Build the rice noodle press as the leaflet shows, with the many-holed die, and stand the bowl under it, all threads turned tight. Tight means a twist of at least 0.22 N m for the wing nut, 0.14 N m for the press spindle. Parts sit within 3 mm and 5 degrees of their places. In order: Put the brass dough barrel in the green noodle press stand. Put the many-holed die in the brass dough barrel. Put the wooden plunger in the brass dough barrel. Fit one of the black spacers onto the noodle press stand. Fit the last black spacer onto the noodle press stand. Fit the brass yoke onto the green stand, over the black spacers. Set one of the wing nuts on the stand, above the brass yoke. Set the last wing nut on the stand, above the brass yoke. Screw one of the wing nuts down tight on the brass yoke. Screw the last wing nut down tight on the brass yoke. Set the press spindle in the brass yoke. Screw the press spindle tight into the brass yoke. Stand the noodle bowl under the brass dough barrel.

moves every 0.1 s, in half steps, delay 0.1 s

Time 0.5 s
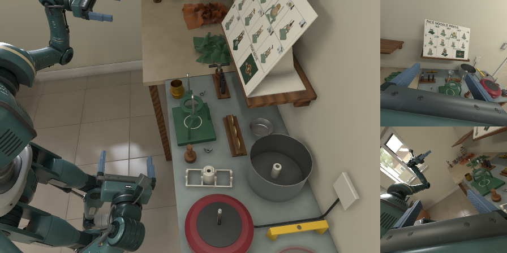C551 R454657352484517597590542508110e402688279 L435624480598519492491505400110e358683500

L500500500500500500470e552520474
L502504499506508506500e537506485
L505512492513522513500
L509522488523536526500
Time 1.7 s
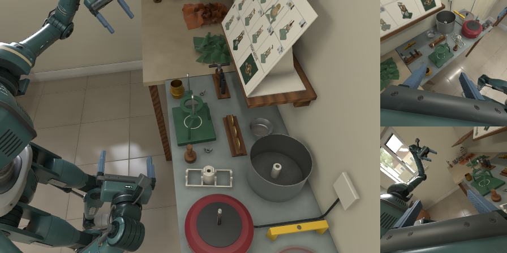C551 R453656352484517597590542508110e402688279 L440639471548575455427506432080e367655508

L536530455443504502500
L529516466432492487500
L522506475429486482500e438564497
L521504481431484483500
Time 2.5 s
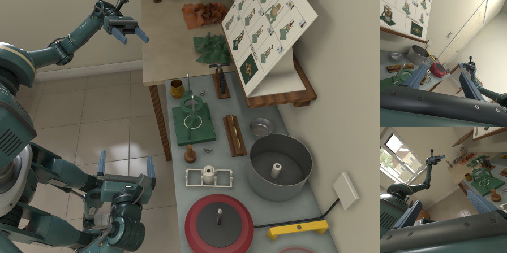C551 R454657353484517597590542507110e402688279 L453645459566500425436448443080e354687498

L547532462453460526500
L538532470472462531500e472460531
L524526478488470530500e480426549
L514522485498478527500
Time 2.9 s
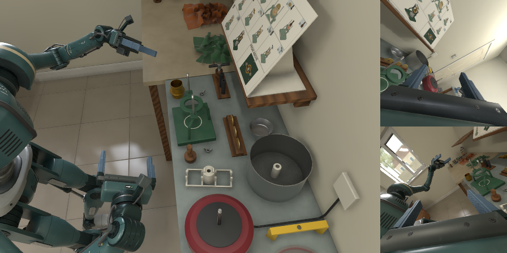C551 R454657352484517597590542508110e402688279 L461651452584500446464425445080e349682501

L509518488502484522500
L506516490504486519500
L505514492506488518500
L504512495506490518500
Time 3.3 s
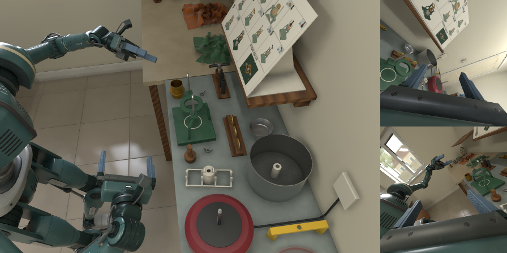C551 R454657352484517597590542508110e402688279 L462655450588513455481422440080e351676505

L503512493509490518500
L502516492512490521500
L501520490522488529500
L497526490535486540500
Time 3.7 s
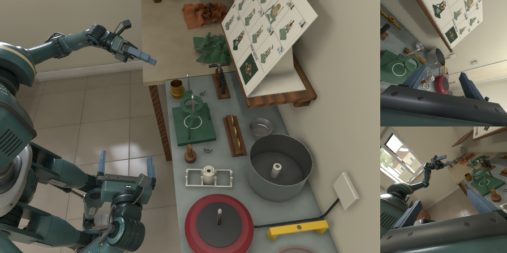C551 R454657353484517597590542508110e402688279 L463658448588531464498427432080e358675504

L490528492548488546500
L484526496559492549500
L478520499565496550500
L474514504565498547500
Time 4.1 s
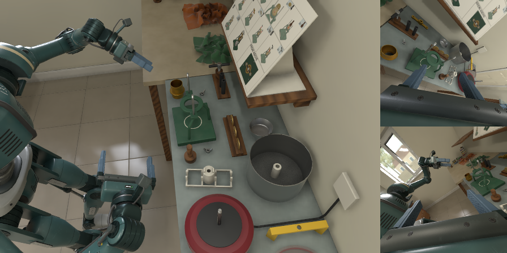C551 R454657353484517597590542507110e402688279 L460663447572568489522463410080e379667500

L478510506558500538500
L482506506543500530500e552454481
L489502504526500520500e526460494
Le509480499
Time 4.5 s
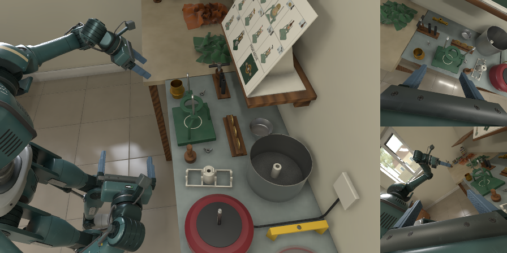C551 R454657352484517597590542508110e402688279 L456664448556582514526499403080e391658495

L498500501
L500502500500500500500
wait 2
L499500498
L500502496498504501500
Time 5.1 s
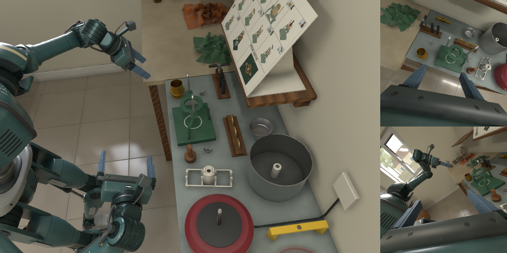C551 R454657352484517597590542508110e402688279 L456664448555582515526500403080e392658495

L498504489497508502500
L497508483495512503500
L496510474491518505500e492498507
L497512467490522506500e492496507
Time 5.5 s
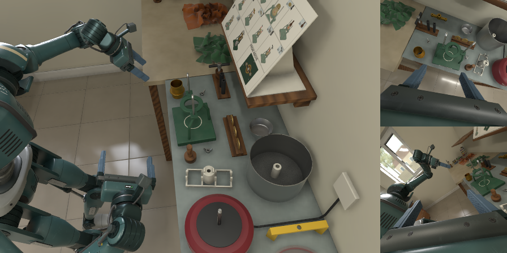C551 R454657352484517597590542508110e402688279 L455666444554584507517497402080e391658495

L493514460486526508500e492496507
L489516451482530509500e489502509
L485512444479534508500e489498509
L479508438474538506500e486500508
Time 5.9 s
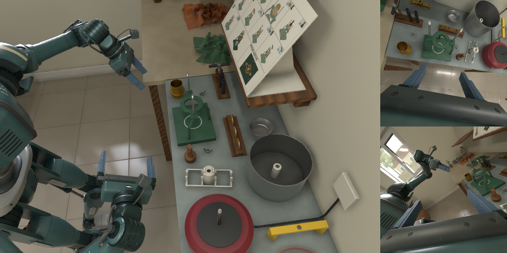C551 R454657352484517597590542508110e402688279 L453669434549586486497486401080e389657497

L474502434469538507500e482500513
L472494430464538505500e485498509
L470484427461538505500e484496512
L466472427455536503500e480496514
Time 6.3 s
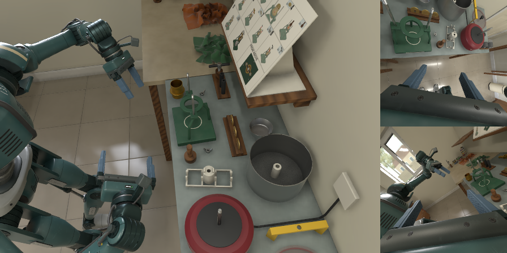C551 R454657352484517597590542508110e402688279 L447668420536581453472462412080e386657499

L467458429449532500500e481498511
L470444434443528499500e478498513
L476430444439522499500e478498513
L486416457436512498500e476496514
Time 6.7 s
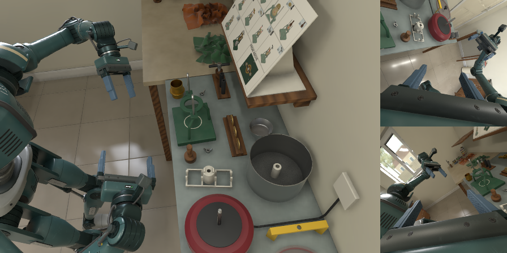C551 R454657352484517597590542508110e402688279 L441657406523555420456432441080e382656502

L500406472435504497500e474498515
L514398489432494496500e475496513
L531400509433484498500e473496514
L549404531436472501500e471494515
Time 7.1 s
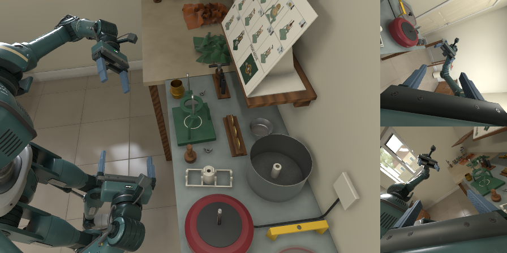C551 R454657352484517597590542508110e402688279 L443636403527512404456413477080e377655504

L565414554439462504500e474498511
L577428575446456507500e476498510
L583444585453450507500e478492511
L582456579464446505500e493492504
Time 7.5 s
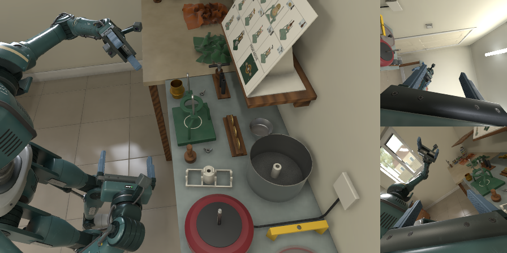C551 R454657352484517597590542508110e402688279 L459621417555478419463407500080e372654507

L575466560479444501500e511494496
L565480543495446503500e524488490
L558504531509450511500e527484491
L550526526518454519500e527484491
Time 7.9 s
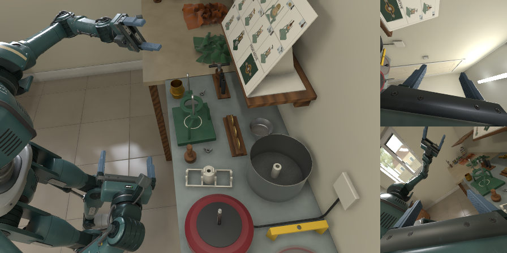C551 R454657352484517597590542507110e402688279 L473617427582476447467406492080e375651506

L540548520527460526500e528482488
L526564517536466532500e523478491
L513576513541472538500e521478492
L500584512548480541500e522478489
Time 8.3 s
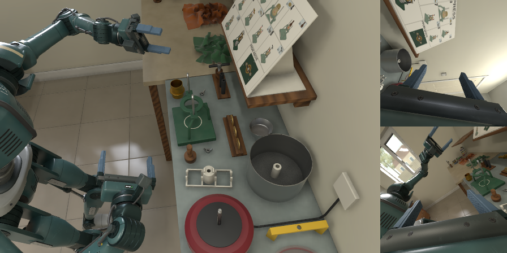C551 R454657352484517597590542508110e402688279 L479629431594506468493407463080e380647504

L487586513552488541500e516482493
L476584514553494543500e516480493
L465580516553500543500e515480494
L459570517552504541500
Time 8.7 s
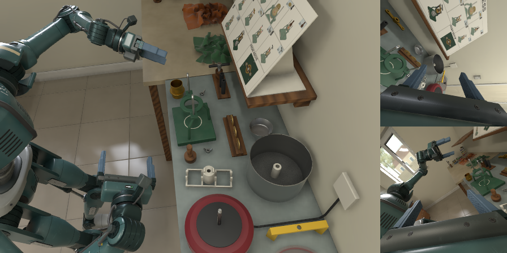C551 R454657352484517597590542508110e402688279 L475647434588543482520430432080e383643502

L456564524551506539500
L456552531549508536500
L458544535546510533500
L459536533540510532500
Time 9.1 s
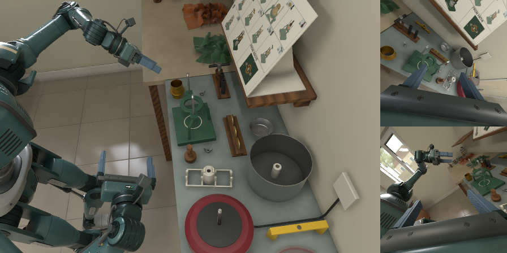C551 R454657352484517597590542508110e402688279 L466658440573568498530465411080e384640502

L463528531535508528500
L465520528529508525500
L469516523524508521500
L476512519519506517500
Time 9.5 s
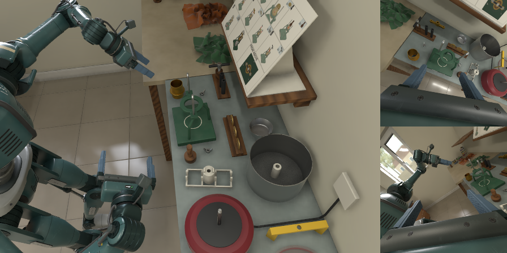C551 R454657352484517597590542508110e402688279 L458663446560579510528491404080e384637501

L482508513514504512500
L488504507508502509500
L495502503
hold
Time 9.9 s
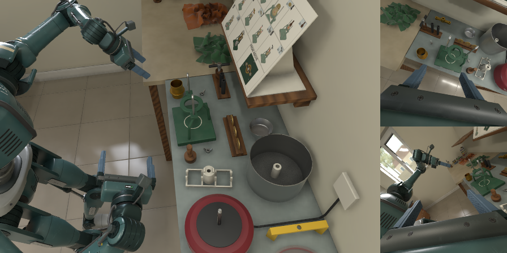C551 R454657352484517597590542508110e402688279 L456664448555582515526500403080e385637501

hold
L501502502
L506520515501498497500
L511540531502496496500e481512511
L515562545504492495500e476518514
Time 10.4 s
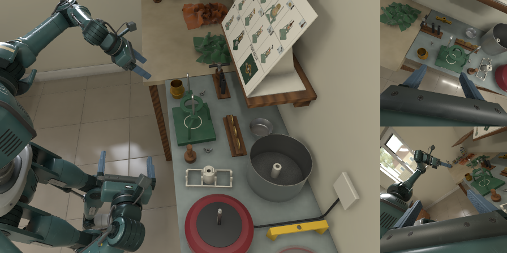C551 R454657352484517597590542508110e402688279 L457669451556581516527500404080e383638502

L518572554503492493500
L520580558502492492500
L520580560502490492500
L519580559503490493500
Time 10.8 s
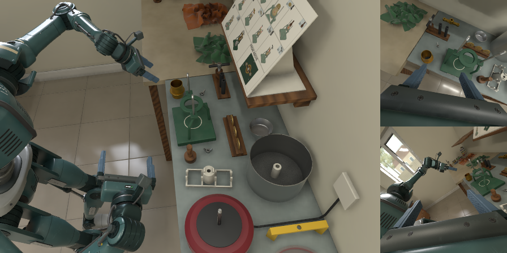C551 R454657352484517597590542508110e402688279 L461685462559578521533500406080e377644505

L517580560505490492500
L517580560504490491500
L517580560502492492500
L519578559502492492500
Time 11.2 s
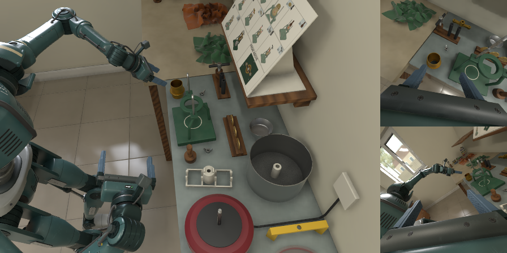C551 R454657352484517597590542507110e402688279 L465701475561574527540500408080e373650507

L519574556503492493500
L521562543503494493500
L519544528501496495500
L511524514501496497500
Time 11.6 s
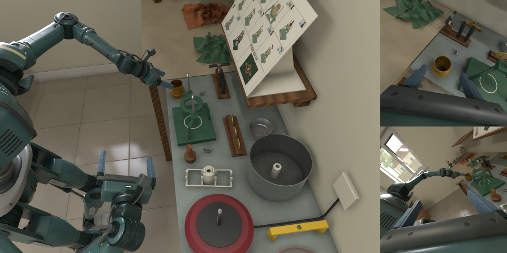C551 R454657352484517597590542507110e402688279 L469715484563571531544500410080e373654506

L503508505502498499500
L500500500
hold
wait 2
L509516504
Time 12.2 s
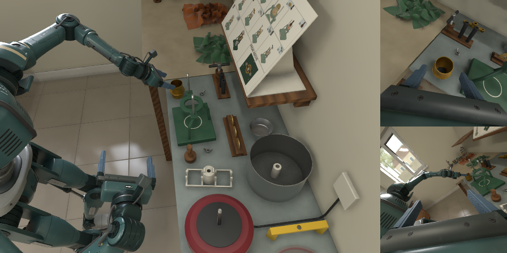C551 R454657352484517597590542508110e402688279 L470716485563571532545500411080e374655506

L518532508
L524540509498500501500
L525536511
L525534511e525506487
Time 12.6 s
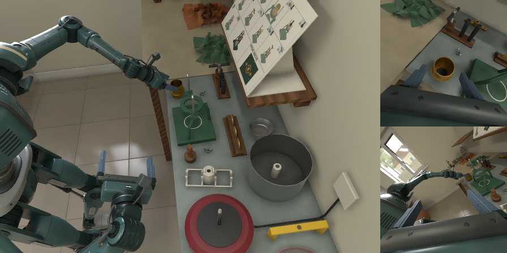C551 R454657352484517597590542508110e402688279 L474722486563571531545500411080e377658504

L523530512e525504487
L522522510e517508490
L514516508
L508508505
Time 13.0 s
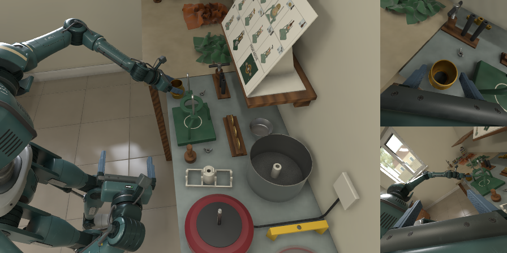C551 R454657352484517597590542508110e402688279 L478728488563571531545500411080e381659501

hold
hold
hold
L500500500500500500460
L500500500500500500460
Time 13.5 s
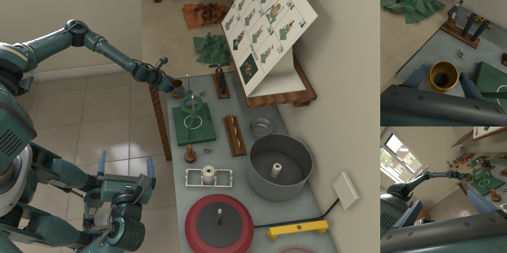C551 R454657352484517597590542508110e402688279 L479728489563571531545500411080e381659501

L500500500500500500460
L500500500500500500460
L500500500500500500460
L500500500500500500490
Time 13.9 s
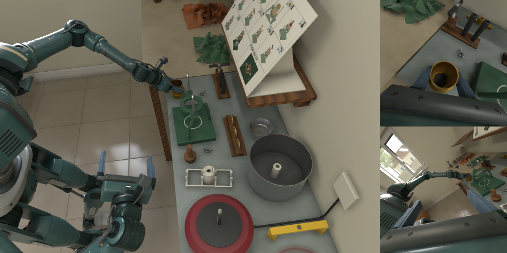C551 R454657352484517597590542508110e402688279 L479728489563571531545500411056e381659501

L500500500500500500490
L500500500500500500490
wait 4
L499478498
L498454492
L493432469499504505500
L484430442499508510500
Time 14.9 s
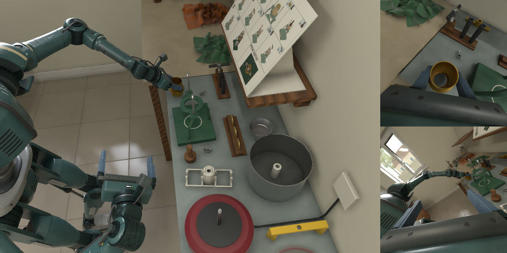C551 R454657353484517597590542508110e402688279 L478721486562572531544500410056e380656502

L479430422499512510500
L477432414499512510500
L478432413498512508500
L483432410499514505500
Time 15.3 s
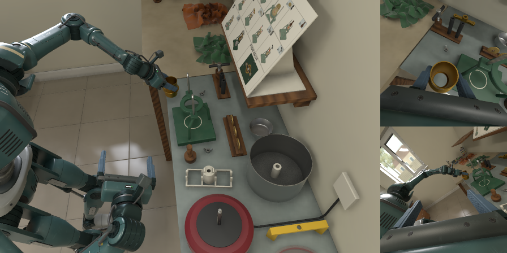C551 R454657353484517597590542508110e402688279 L473707470559577525536503407056e382651502

L492434409500516500500
L502436406500518496500
L515442405499518491500e540482476
L526450407500518488500e546486468
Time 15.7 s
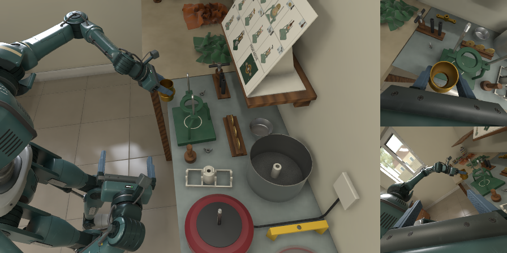C551 R454657353484517597590542508110e402688279 L473694450563576517525502403056e389648498

L533464427500518488500e540492469
L535476449498514489500e525498480
L522490475498508492500e513498490
Le503496498
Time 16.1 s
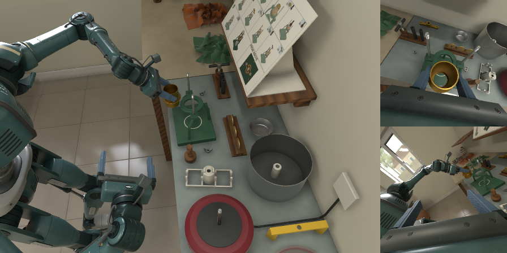C551 R454657352484517597590542508110e402688279 L479689439569571510515500401056e395647493

hold
hold
L511498503
L526500505
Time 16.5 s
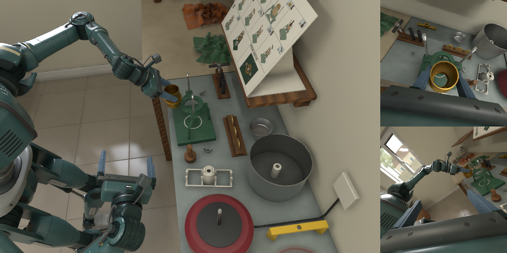C551 R454657353484517597590542508110e403689279 L480689439570571510515499401056e396647493

L541500506
L546500507502500499500
L547500509
L545502508
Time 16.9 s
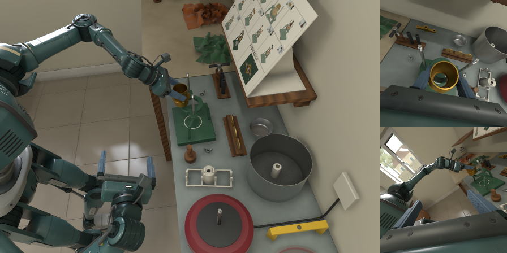C551 R454657352484517597590542507110e403689279 L490690441570571511515500401056e399647490

L536500506
L525500504
L516500504
L510502501
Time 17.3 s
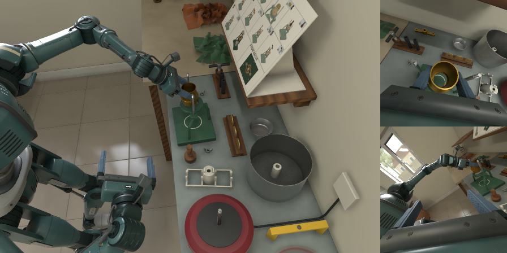C551 R454657352484517597590542507110e403689279 L496690442570571511515500401056e402648487

L504506500
L500514500
L498518501
L498516501
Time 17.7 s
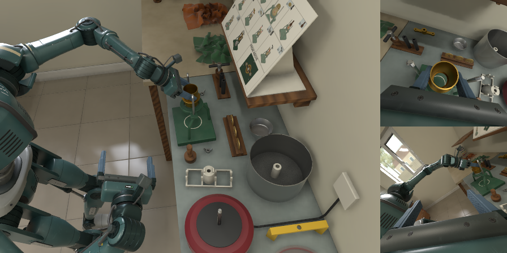C551 R454657352484517597590542507110e403689279 L497693442570571511515500401056e402649487

hold
L499502498
hold
hold
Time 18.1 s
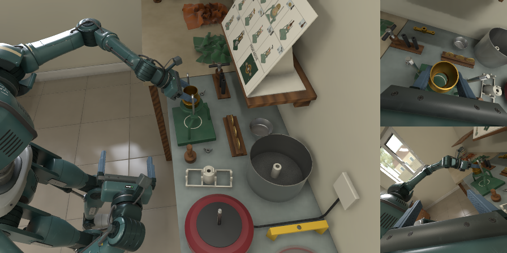C551 R454657352484517597590542508110e403689279 L497695442570571511515500401056e402650487

L498512501
L498526501
L498530501
L500520500
